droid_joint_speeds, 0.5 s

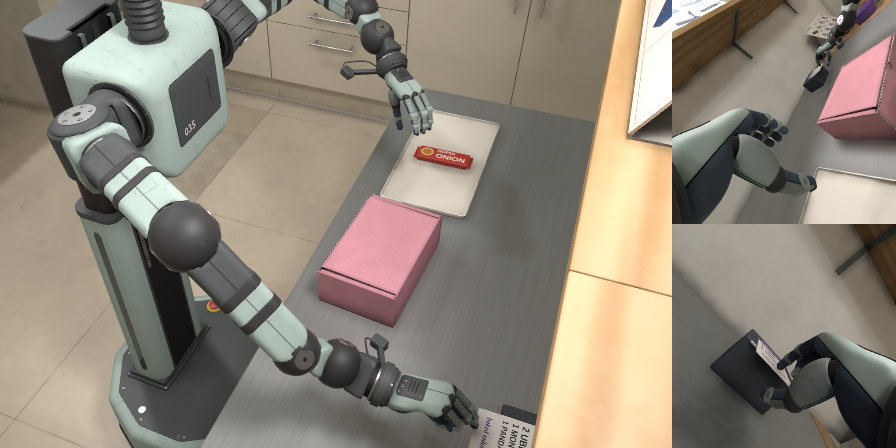R joints 100 30 17 71 -25 35 -43, 720 -306 898, 65 1 -76, 76 1 65, 17, tips 13 18 104, 13 59 105, 5 37 62, -9 34 55. L joints 136 91 40 128 26 -2 -94, 456 241 993, 32 -28 -91, -68 59 -43, 62, tips 13 -2 105, 18 -76 105, 3 -77 105, -11 -77 102. Torso joints 729. Base. Camera 752 -837 1779, -28 67 -69, 92 38 -1

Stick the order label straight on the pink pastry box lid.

[-0.15, -0.10, 0.09, -0.37, 0.12, -0.18, 0.15, 0.79, 0.000, 0.002, 0.001, 0.000, -0.002, 0.000, 0.000, 0.000, 0.000, 0.000, 0.000, 0.002, 0.00, 0.00, 0.00, 0.00, 0.00, 0.00, 0.00, 0.23, 0.000, 0.000, 0.000, 0.000, 0.000, 0.000, 0.000, 0.000, 0.000, 0.000, 0.000, 0.000, 0.000, 0.000, 0.000, 0.000]
